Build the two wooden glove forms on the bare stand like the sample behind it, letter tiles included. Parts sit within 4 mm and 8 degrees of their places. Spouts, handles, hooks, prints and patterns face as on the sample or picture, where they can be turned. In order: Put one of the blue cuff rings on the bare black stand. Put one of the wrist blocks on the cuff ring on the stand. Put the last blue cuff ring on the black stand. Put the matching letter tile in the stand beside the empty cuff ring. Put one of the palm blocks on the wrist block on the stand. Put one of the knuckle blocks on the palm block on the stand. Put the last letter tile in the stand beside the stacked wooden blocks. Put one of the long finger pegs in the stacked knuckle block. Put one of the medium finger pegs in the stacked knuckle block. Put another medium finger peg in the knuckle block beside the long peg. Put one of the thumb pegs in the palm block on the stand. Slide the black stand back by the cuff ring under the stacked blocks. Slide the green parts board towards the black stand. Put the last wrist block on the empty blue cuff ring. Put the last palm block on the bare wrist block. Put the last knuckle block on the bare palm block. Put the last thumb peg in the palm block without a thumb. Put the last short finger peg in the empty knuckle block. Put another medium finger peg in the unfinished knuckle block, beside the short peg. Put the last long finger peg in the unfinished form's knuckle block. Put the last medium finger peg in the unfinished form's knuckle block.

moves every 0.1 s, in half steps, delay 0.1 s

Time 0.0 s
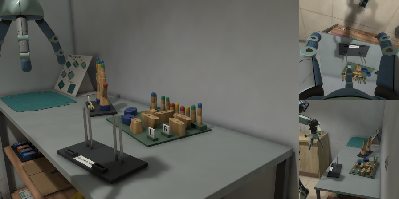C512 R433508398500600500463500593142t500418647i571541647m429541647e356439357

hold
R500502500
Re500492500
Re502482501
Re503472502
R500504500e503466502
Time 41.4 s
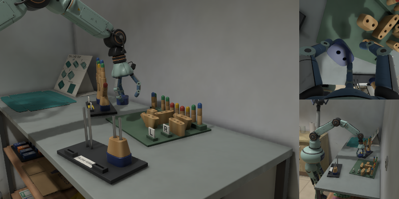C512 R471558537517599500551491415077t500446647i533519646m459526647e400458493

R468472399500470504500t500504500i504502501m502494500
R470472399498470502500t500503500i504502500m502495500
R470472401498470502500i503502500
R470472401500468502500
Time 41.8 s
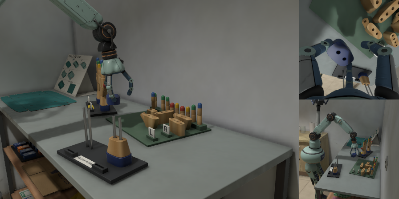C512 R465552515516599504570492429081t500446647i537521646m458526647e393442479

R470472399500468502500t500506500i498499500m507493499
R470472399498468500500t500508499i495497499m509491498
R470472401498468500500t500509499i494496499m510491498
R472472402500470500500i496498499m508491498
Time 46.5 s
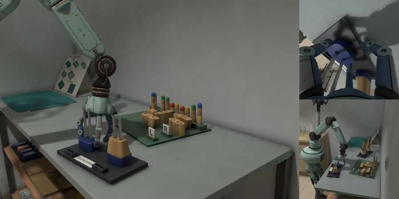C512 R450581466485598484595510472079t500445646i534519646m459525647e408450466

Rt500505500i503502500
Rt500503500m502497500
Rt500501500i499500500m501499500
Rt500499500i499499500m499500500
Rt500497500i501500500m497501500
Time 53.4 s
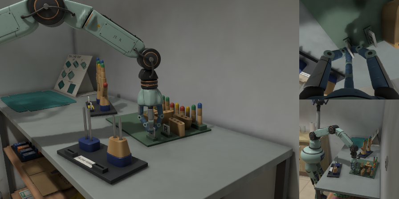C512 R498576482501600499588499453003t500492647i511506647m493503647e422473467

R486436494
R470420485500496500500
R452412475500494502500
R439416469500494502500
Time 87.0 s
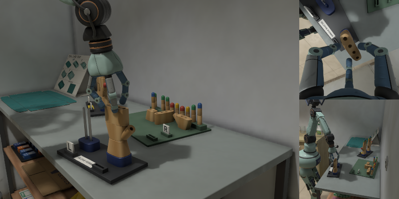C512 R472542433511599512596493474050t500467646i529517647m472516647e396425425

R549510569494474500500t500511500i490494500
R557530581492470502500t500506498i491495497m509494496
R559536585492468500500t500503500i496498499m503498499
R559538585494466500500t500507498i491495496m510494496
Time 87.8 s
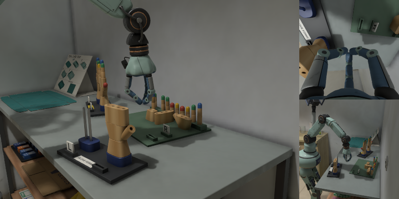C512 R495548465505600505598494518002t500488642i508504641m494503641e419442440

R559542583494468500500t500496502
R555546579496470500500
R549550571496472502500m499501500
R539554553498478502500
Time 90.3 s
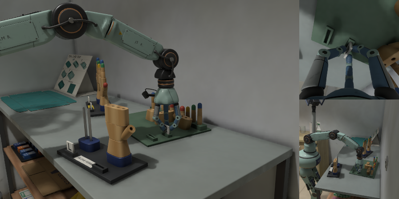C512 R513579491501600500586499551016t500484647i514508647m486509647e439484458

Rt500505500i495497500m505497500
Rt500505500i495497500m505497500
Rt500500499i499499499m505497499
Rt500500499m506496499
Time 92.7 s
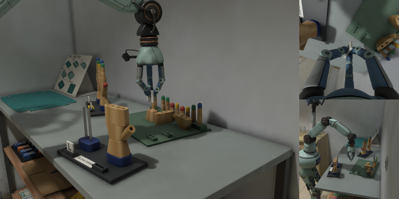C512 R497539470501600500581499558004t500487647i508505646m492505647e422447445

R443446421500492502500
R441454417498490502500
R436468413498490502500
R436484413500490502500
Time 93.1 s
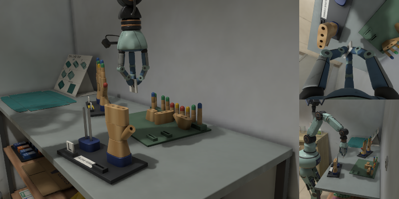C512 R485528453501600500577499564004t500487647i508505646m492505647e408432435

R436502413500490502500
R439522415498490500500
R445550423498492500500
R453574435498494502500
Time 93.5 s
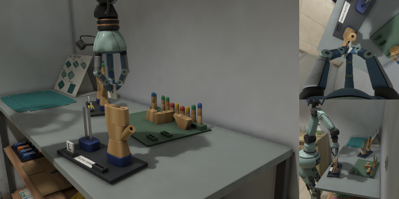C512 R472529436501600501573499569004t500487647i508505646m492505647e396425428

R465592453498496502500
R475600466498496500500
R484606478
R490606486
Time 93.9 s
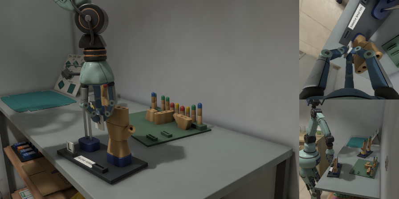C512 R464551425501600500570500572004t500487647i508505646m492505647e399426425

R496592492
R498574496
R498550500
R500528500t500506497i496496498m504497498
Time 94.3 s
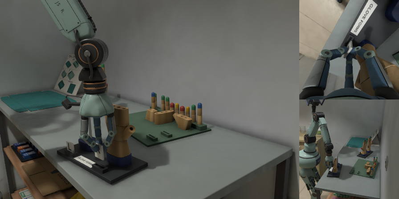C512 R463570423500600500570500572004t500487647i508505646m492505647e412434425

R500510500
hold
R500500500
hold
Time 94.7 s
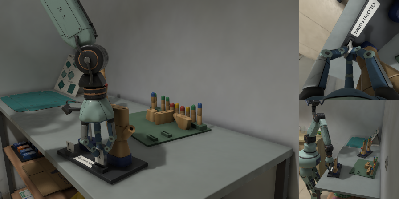C512 R463572423501600500570500572005t500488647i508505647m492505647e415436425

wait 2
R500504500502500500500
R500510502502500502500
R500512502
R500512500
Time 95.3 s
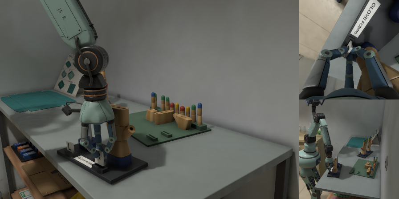C512 R463573423500600500570500572005t500488647i508505647m492505647e416437425

R500510500
R500508500
hold
R500502500
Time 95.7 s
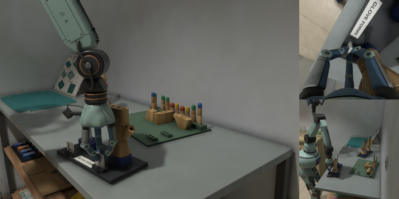C512 R463575423500600500570500572005t500488647i508505647m492505647e418438425

hold
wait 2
R500504500
R500508500
R500508500
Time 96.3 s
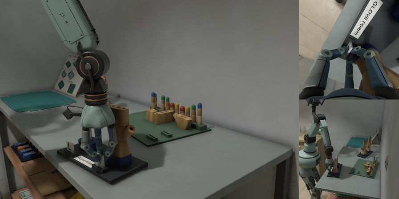C512 R463576423500600500570500572005t500488647i508505647m492505647e418438425

R500508500
hold
hold
hold
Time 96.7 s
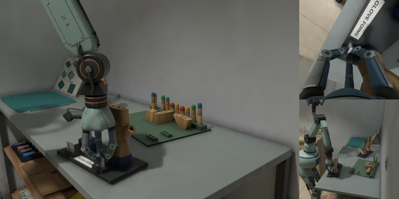C512 R463578423500600500570500572004t500488646i508505647m492505647e419439425

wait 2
Rt500503499i498498499m502498499
Rt500499500i499500500m501500500
Rt500498500i502501500m498501500
Rt500496500i504502500m496502500
Rt500493500i509504500m491505500
Rt500493500m492504500
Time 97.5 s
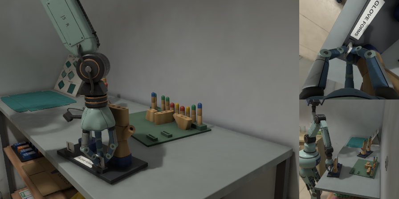C512 R463578423500600500570500572010t500485647i510507647m490507647e419439425

Rt500498500i505502500m495502500
Ri502501500
R500492500
R500476500
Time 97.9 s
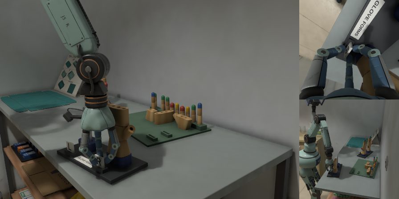C512 R463577423500600500570500572021t500481647i516509647m484510647e419439425

R500456500
R500438500
R500422504t500495500i504502500m496502500
R502408508500502500500
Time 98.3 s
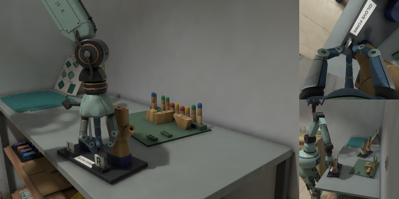C512 R463566423500600500570500571021t500481647i516509647m484509647e413434425

R504400518502504500500t500496500
R507402530504506498500
R511406544504508498500
R513416558504510498500
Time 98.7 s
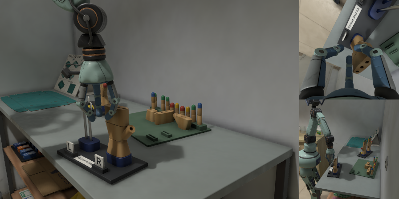C512 R464545428502600502572497569030t500477647i520511647m480511647e399426425

R517432574506514496500
R522450588510516494500
R524468598510518494500
R524486600510520496500
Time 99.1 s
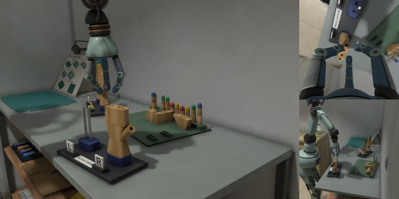C512 R468531446506600506579491560030t500477647i520511647m480511647e391423428

R524500602512520496500
R524508602514518496500
R524516602512518494500
R524522602512520494500
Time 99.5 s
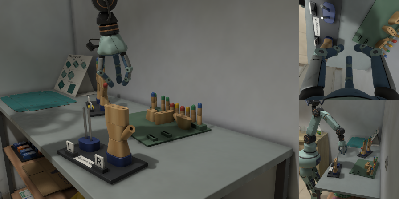C512 R473531468510599513587485547030t500477647i520511647m480512647e395425434

R524524602514520496500
R524524600514518496500
R524526600514518496500
R524526600514518496500
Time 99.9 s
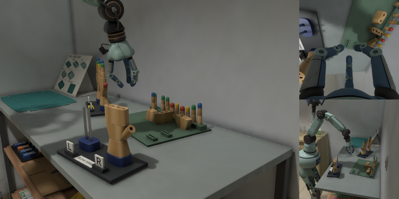C512 R478536491516597520592479532030t500477647i520511647m480511647e401430442

R526526602514520496500
R526526602514520496500
R526526600514518498500
R524524598514516498500
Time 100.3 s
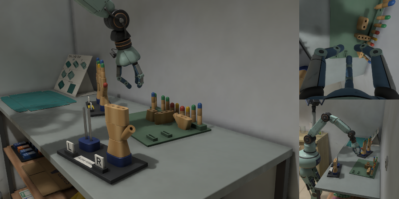C512 R483540510520595525595475518030t500477647i520511647m480511647e407438453

R524524600514518496500
R524526600514518498500
R526526600516518498500
R528526602516518498500
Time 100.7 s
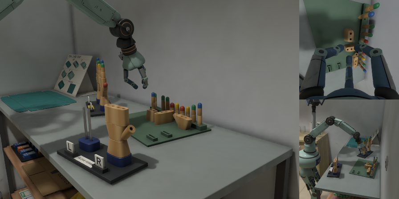C512 R489546535526591532596473501030t500477647i520511647m480511647e412449464

R526524600514516498500
R524524598516516498500
R524524588514516498500
R519524572512512500500
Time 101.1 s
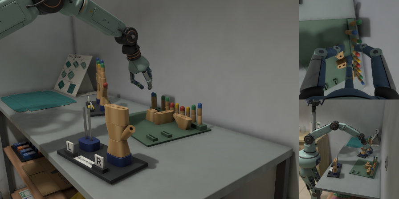C512 R494551557531587538595473485030t500477647i520511647m480511647e416463475

R515522548508506500500
R512518524504502498500
R508512508
R504506502
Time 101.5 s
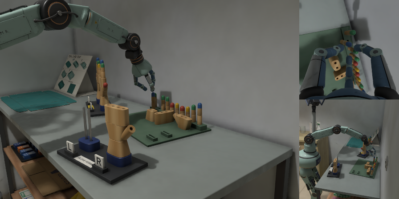C512 R497555566532586540594474480030t500477647i520511647m480511647e418476481

hold
hold
hold
hold
R504512506
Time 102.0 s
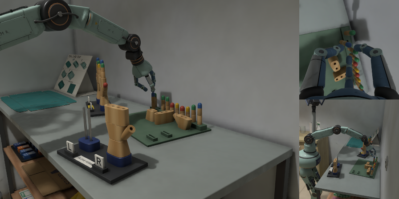C512 R497555566533586540594473480030t500477647i520511647m480511647e419477481

R508524512500502500500
R512532514
R512532514
R510524512
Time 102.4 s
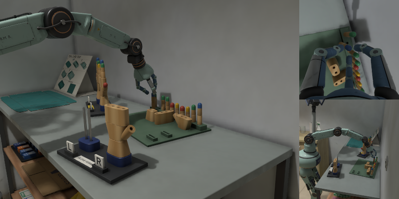C512 R499561569533586540594473479030t500477647i520511647m480511647e420483483

R506514508
R502508504
hold
hold
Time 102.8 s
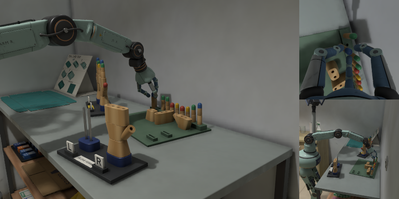C512 R500564570533586540594473479030t500477647i520511647m480511647e421489484

Rt500506500i495497500m506496500
Rt500504499i498499499m502498499
Rt500505498i493496497m507496497
Rt500505500i495498500m505497500
Rt500503501i497499501m503498501
